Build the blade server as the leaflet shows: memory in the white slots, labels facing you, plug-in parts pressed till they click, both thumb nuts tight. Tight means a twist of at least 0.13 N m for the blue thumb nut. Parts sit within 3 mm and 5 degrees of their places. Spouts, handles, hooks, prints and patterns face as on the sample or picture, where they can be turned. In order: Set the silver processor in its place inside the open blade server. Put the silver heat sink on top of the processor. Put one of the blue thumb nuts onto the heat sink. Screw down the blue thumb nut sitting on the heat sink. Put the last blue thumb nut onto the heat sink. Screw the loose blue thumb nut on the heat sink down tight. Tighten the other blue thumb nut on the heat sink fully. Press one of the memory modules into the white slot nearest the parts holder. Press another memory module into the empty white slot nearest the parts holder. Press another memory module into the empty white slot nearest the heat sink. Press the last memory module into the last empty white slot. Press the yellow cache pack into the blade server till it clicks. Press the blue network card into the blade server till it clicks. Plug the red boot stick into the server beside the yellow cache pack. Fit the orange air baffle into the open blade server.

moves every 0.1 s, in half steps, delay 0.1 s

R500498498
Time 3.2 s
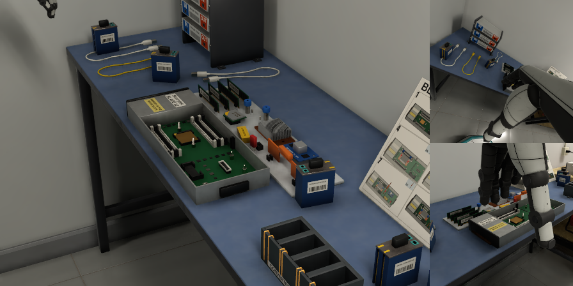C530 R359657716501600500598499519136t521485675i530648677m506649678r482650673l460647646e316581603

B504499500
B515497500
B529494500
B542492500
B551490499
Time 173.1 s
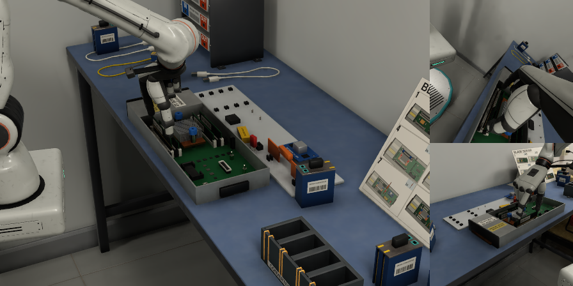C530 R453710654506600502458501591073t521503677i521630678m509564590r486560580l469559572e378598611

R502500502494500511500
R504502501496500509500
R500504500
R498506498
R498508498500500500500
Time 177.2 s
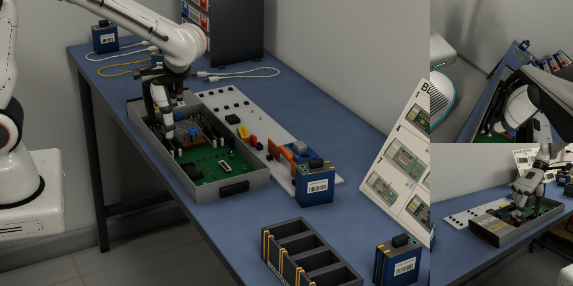C530 R454712654500600499458501591061t521510677i522621678m509562605r486557594l470555585e383599612

R529466500500504500500t500510500i500488500
R547472502500506502500t500509500i500488500
R571484505500510500500t500509500i500488500
R585494506500514500500t500509500i500495500
R596500508500514500500t500510500i500495500
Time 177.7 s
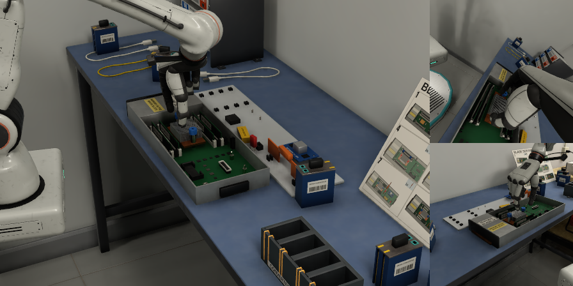C530 R469706656499600499465501594037t521525677i522604678m509562605r486557594l470555585e392602613

R602502507502514498500t500501500i500496500r500500499
R602504507502514498500t501506498i501488498m500500497r500500497l500501497
R602504507501516496500t500503500i500499500m499500500r500500501l501500500
R596506508501514496500t500508499i500496499m500500499r500500499l501500500
R581508507501512496500t500499501i499505501m500500502r500500501l500500502
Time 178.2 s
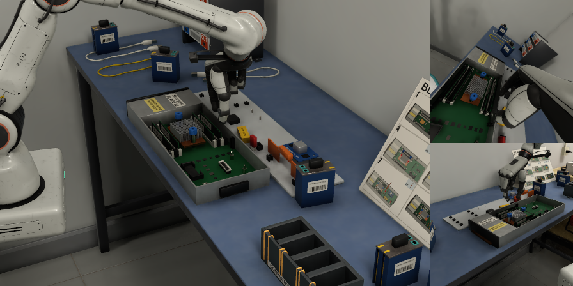C530 R494707658498600499476500597026t522532676i522598678m509562604r486557593l470555584e409609614

R562514505501510496500t500499500
R544516503501508496500r500500501
R525514501
R510510500
hold
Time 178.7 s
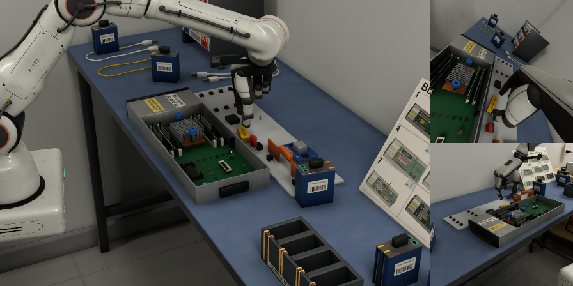C530 R507711659499600500483500599028t521532676i522601678m509562605r486557594l469556585e420617615

hold
hold
hold
R498502502
R497508505
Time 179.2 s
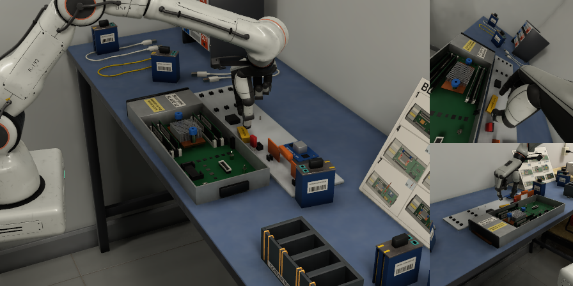C530 R507711659500600500483500599028t521532676i522601678m509562605r486557594l469556585e420617615

R495514505
R497518505
R497524507
R497528505
R497526503
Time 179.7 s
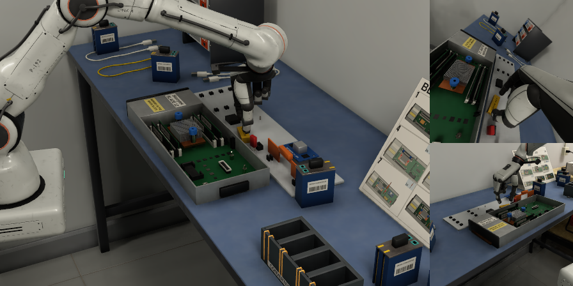C530 R507716661500600500483500599028t521532676i522601678m509562605r486557594l469556585e421618616

R498520500
R498510498
R498504498
hold
Rt500499501
hold
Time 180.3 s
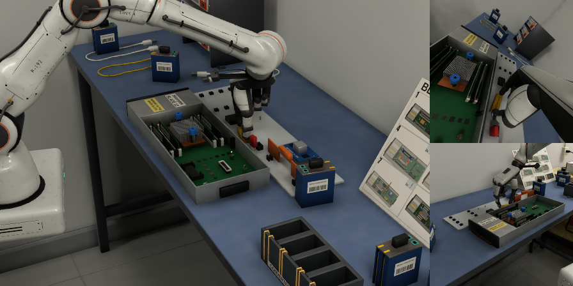C530 R507720661500600500483500599028t521532677i522601678m509562605r486557594l469556585e422619616

hold
R500504498
hold
R498504498
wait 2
Rt500505500i500495500
hold
Rt500505500i500494500
Rt500506499i500493499
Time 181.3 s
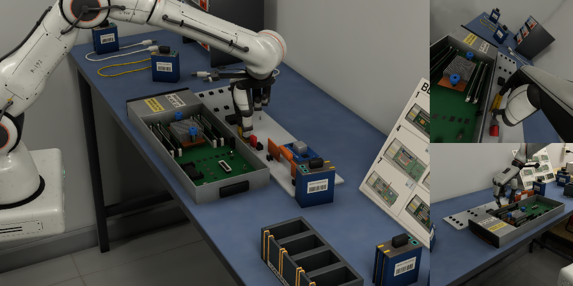C530 R507720661500600499483501599026t522534677i521599679m509562605r486557594l469556585e422619616

Rt500507499i500492499
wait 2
Ri501492499
hold
Rt500502499i501492499
Ri500491499
hold
Rt500502500i501491499
Rt500501500i501491499
Ri501490499
Ri501490499
Ri501489499
Ri501488499
Ri501487499
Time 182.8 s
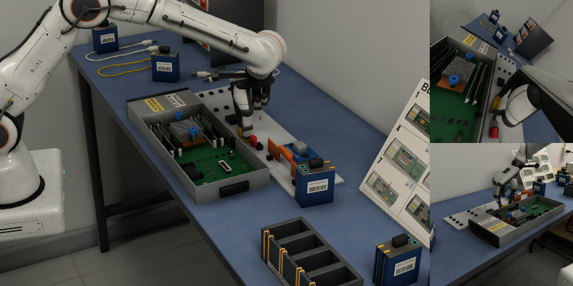C530 R507720662500600500483500599024t521532677i521593680m509562605r486557594l469556585e422619616

Ri502486498
Ri502484498
Rt500504499i502486497
Rt501512498i503481494m500500498r500500498l501500498
Rt501520496i504475491m500499495r500500496l501500496
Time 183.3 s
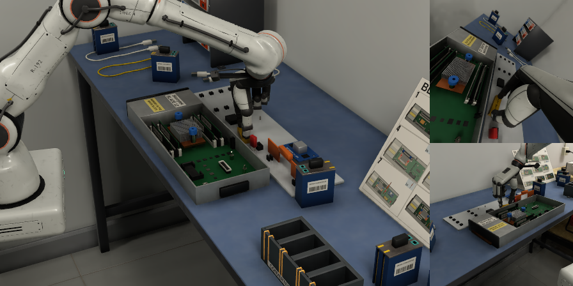C530 R507720662500600501483499599024t521529677i521587681m509562605r486557594l470556585e422619616

Rt502526495i505471490r500500496
Rm500500495r500500496l501501496
Rm500500495r500500496l501501496
Rr500501496
Rm500500496r500501496l500501497
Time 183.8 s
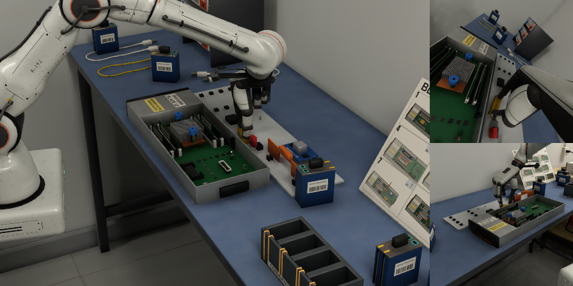C530 R507720662500600501483499599023t521530677i522587681m509562598r486557587l470557578e422619616

Rm500500496r500501496l500501497
hold
R498504492m500500496r499501497l500501497
R498498492
R499484494m500501497r499502498l500501498
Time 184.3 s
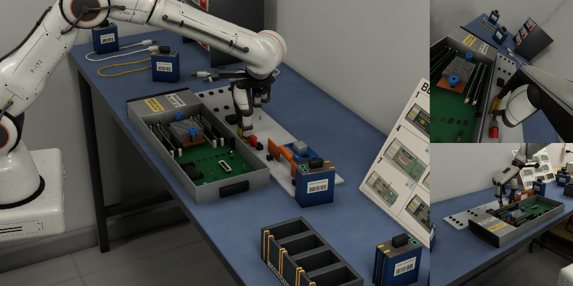C530 R507720662500600501483499599023t521530677i522586680m509562592r486558582l469558574e422619616

R499464496
R497448497500502500500m500502498r500502498
R495446495500506500500
R492452490500516500500
R486466485500528500500
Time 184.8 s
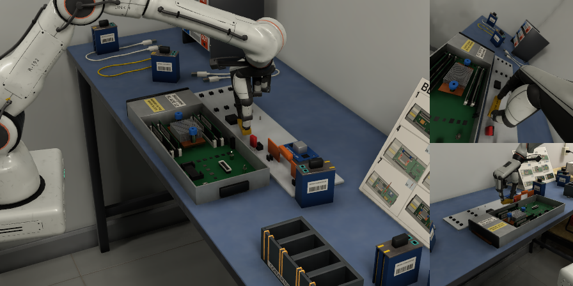C530 R507710661500600500485500599024t521529678i522585680m509564589r486560580l469559573e419616616

R483478477500540500500
R480488474500548500500
R478494472500552500500
R477496470500554500500
R477498470500554498500
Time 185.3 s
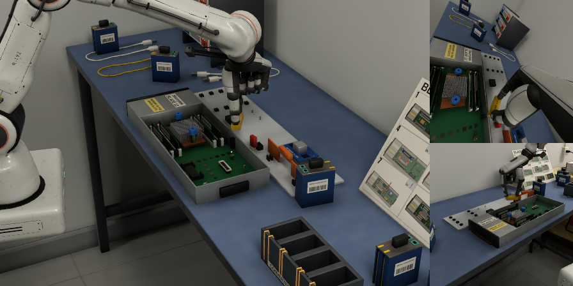C530 R502705655500600500523500597024t521529678i522585680m509564589r486560579l469559572e403606612

R477498470500554498500
R477496470498554498500
R477496470498554498500
R478496474498552498500
R478496474498550498500
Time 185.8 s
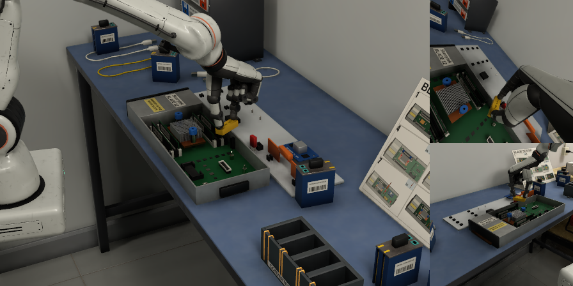C530 R496705646500600500572500569024t521529678i522585680m509564589r486560579l469559572e380599610

R480496474498548498500
R482498475498544498500
R483498479498540500500
R484498481498538500500
R486498481498536500500
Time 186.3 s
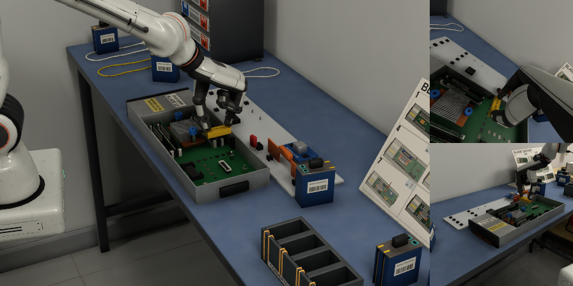C530 R492705640500600500593499536024t521529678i522585680m509564589r486560579l469559572e370598609

R486496481498534500500
R486496481496536501500
R486498481496536501500
R486498481498538500500
R483498477498544500500
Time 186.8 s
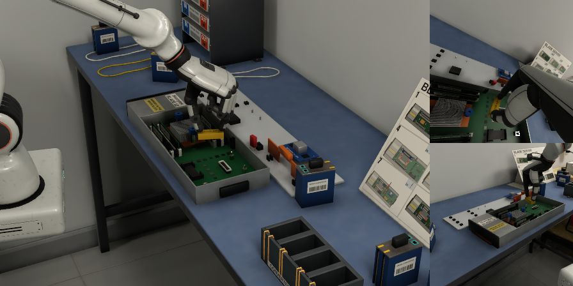C530 R488705635501600500600499498024t521529678i522585680m509564589r486560579l469559572e362597608

R482498471496550501500
R481498469496554501500
R482496471496552501500
R481496469496554501500
R481496469497556503500
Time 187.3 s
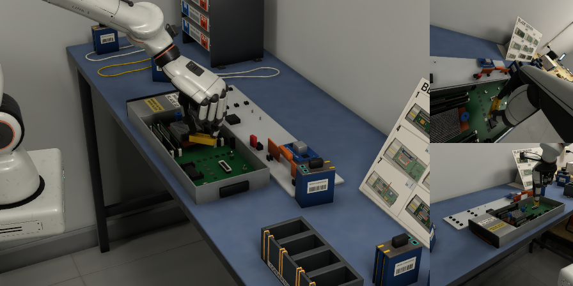C530 R483704628501600500590499457024t521529678i522585680m509564589r486560579l469559572e361598607

R481498469497554503500
R481500469497554503500
R482502473497550503500
R482508475498544502500
R488520480498534502500
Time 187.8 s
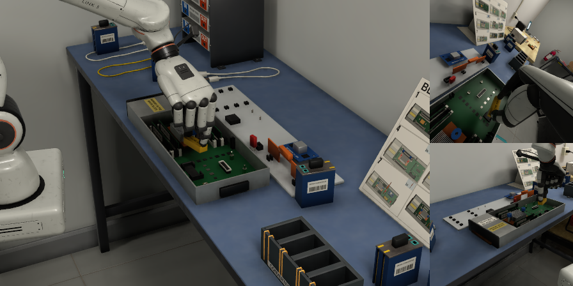C530 R478704620501600499555499416024t521529678i522585680m509564589r486560579l469559572e368597610

R491530486498524502500
R496538491498514502500
R497538497
R498530498
R498518498498500500500
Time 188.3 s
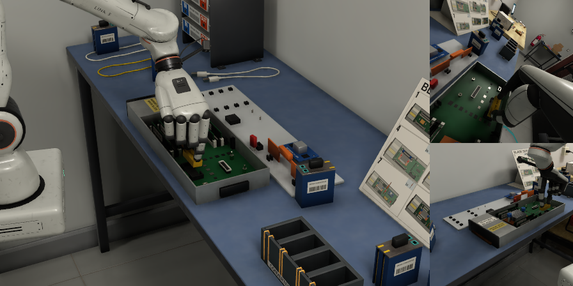C530 R476712617500600499541499409024t521529678i522585680m509564589r486560579l469559572e374598612

R500506498
hold
hold
hold
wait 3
R497500497503500495500
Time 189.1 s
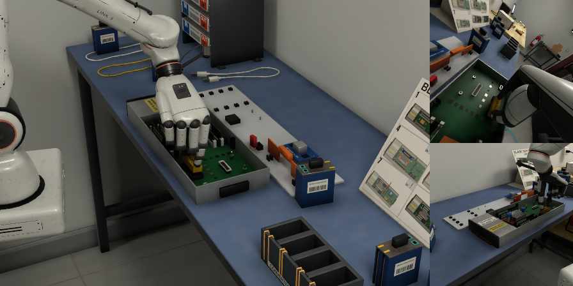C530 R476715617500600498541498409024t521529678i522585680m509564589r486560579l469559572e376598613

R493500495504502491500
R490498494504502489500
R492496493502502489500
hold
hold
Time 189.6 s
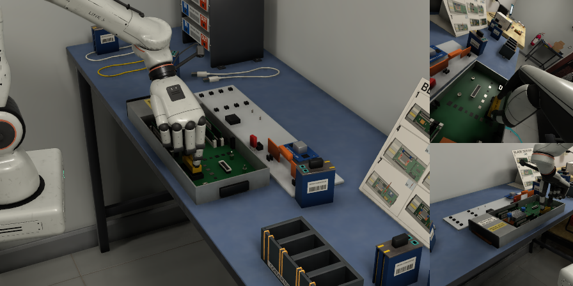C530 R475715616508600500539497408024t521529678i522585680m509564589r486560579l469559572e371598611

hold
hold
hold
R500498498502500500500
hold
hold
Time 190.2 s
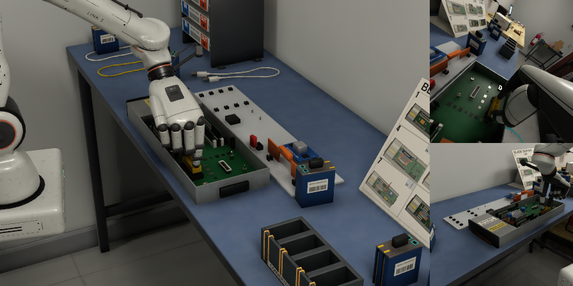C530 R475715616508600501539498408024t521529678i522585680m509564589r486560579l469559572e371598611

hold
R498500498499500496500
R498502498499500494500
R498502498
R500502500
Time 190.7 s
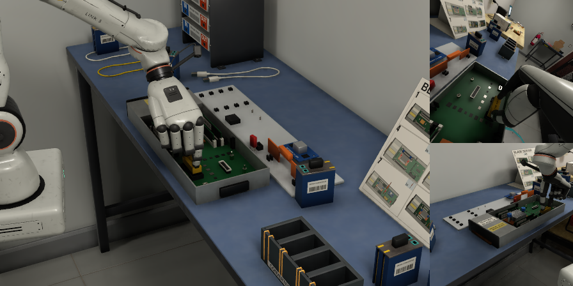C530 R475715616510599501539497408024t521529678i522585680m509564589r486560579l469559572e370598611

R500506500
R498510498
R498512498
R498514498
R500516498
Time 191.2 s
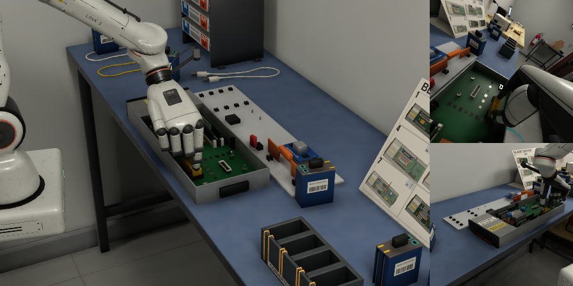C530 R475717616511599501539496408025t521529678i522585680m509564589r486560579l469559572e371598611

R500514498
R498512498
R498512498
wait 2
R498508498
R498504498
R498500498
R498498500
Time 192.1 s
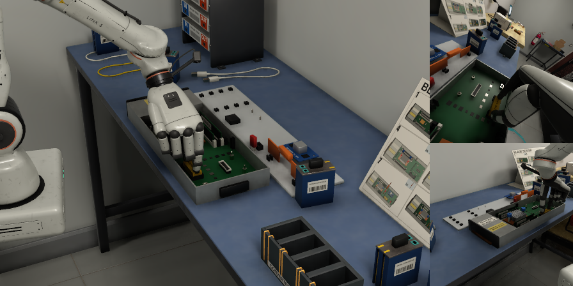C530 R475719616511599501539497408024t521529678i522585680m509564589r486560579l469559572e372598611

R498496500
hold
hold
Rt502524494i504476491m500499501r500500501
R500496498t501516497i502491496m500497505r500500504l501497503
Rt500507499i499511499m499500509r500497512l501499506
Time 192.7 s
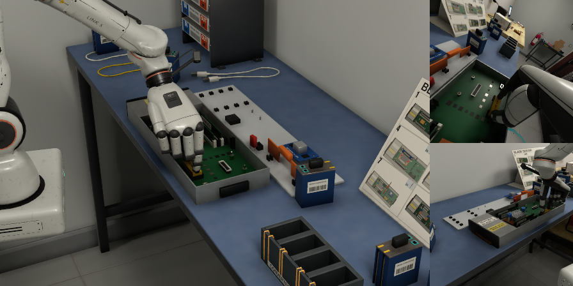C530 R475718616510599501539496408024t522529677i523586680m509563591r486560581l469558573e372598611

Rt500504499i499515498m499499509r500499508l501498507
R500496498t500504499i498515498r500499504l500499505
Rt500505499i499507499m500500503r500500503
Rt500507499i499500500m500500503l500500502
R500492498m500500503r500500503l501500502
